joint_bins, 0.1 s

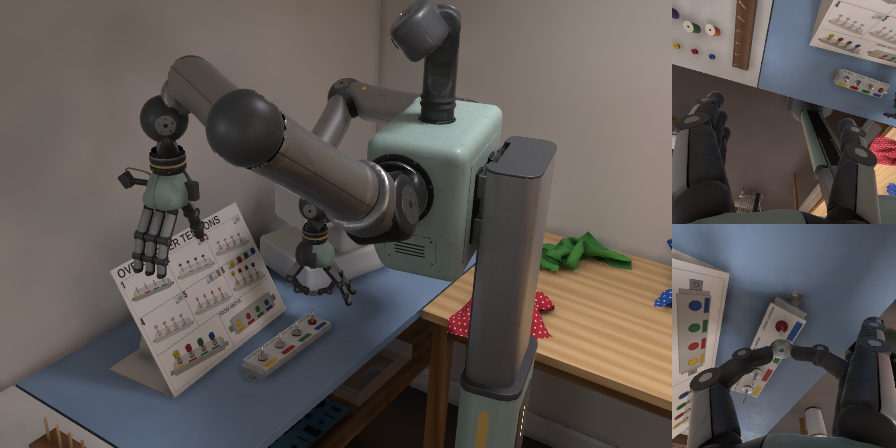R joints 89 30 -114 127 -70 -15 -15, 355 -119 101, 0 0 -100, -94 -34 0, 18, tips 0 -21 129, 23 90 139, 0 15 130, -23 82 143. L joints 162 53 -141 122 -83 37 -128, 410 341 427, 0 0 -100, 0 -100 0, 126, tips 0 76 145, 23 -74 147, 0 -74 147, -23 -74 147. Torso joints 811. Base. Camera -312 1330 1047, 35 -83 -43, -92 -40 2

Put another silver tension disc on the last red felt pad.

124 126 126 124 130 125 125 6 128 128 128 128 128 128 128 128 128 128 128 128 128 128 128 128 128 128 128 255 128 128 128 128 128 128 128 128 128 128 128 128 128 128 128 128
